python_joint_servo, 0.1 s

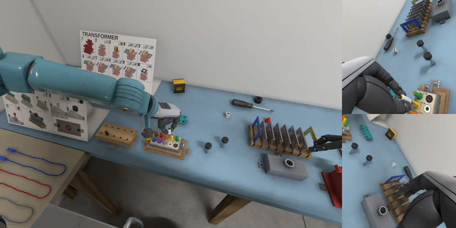R joints 60 93 -64 129 79 -46 10, 384 -335 194, 0 -1 -100, 87 50 0, 96, tips 15 -12 123, 21 106 124, 4 106 125. L joints 96 46 -110 122 51 -47 53, 431 111 137, 0 1 -100, -77 64 1, 0, tips 15 -36 124, 16 -57 125, 6 -44 67. Torso joints 382. Base. Head 15 48. Camera 121 20 577, 65 17 -74, 26 -97 0
right.servo_j([1.048, 1.618, -1.113, 2.258, 1.388, -0.808, 0.176])
right.gripper.move(0.096)
right.move_thumb(0.015, -0.012, 0.123)
right.move_index(0.021, 0.106, 0.124)
right.move_middle(0.004, 0.106, 0.125)
left.servo_j([1.671, 0.811, -1.926, 2.135, 0.882, -0.815, 0.918])
left.gripper.move(0.000)
left.move_thumb(0.015, -0.036, 0.124)
left.move_index(0.016, -0.057, 0.125)
left.move_middle(0.006, -0.044, 0.067)
torso.move(0.382)
base.move(0.000, 0.000, 0.000)
head.move(0.263, 0.838)

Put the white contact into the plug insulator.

right.servo_j([1.047, 1.618, -1.114, 2.258, 1.388, -0.807, 0.176])
left.servo_j([1.599, 0.788, -1.927, 2.106, 0.797, -0.800, 0.953])
left.move_thumb(0.015, -0.042, 0.123)
left.move_index(0.017, -0.052, 0.124)
left.move_middle(0.006, -0.044, 0.068)
